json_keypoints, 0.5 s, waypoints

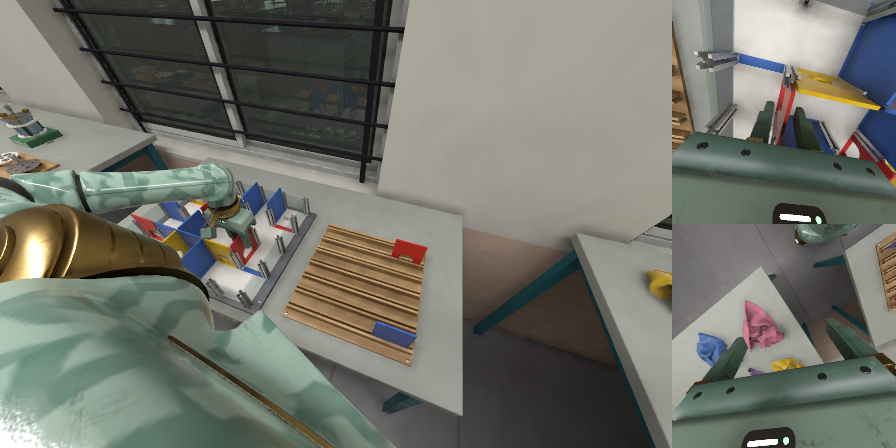R 403 -412 461, 0 0 -100, 0 100 0, 110. L 263 516 77, -1 0 -100, -34 94 0, 28. Base. Head 41 48. Camera 131 52 592, 51 44 -74, 65 -76 0
{"right": {"points": [403.6, -412.3, 580.7, 403.1, -477.2, 460.7, 403.2, -347.2, 460.7]}, "left": {"points": [263.5, 515.4, 197.4, 254.3, 538.1, 77.5, 270.8, 493.0, 77.3]}, "base": [0.0, 0.0, 0.000], "head": [0.708, 0.831]}

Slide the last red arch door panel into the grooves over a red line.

{"right": {"points": [403.6, -412.3, 580.6, 403.2, -477.3, 460.6, 403.3, -347.3, 460.7]}, "left": {"points": [268.3, 508.6, 256.5, 260.4, 531.7, 136.6, 274.9, 485.8, 136.4]}, "base": [0.1, 0.0, 0.000]}
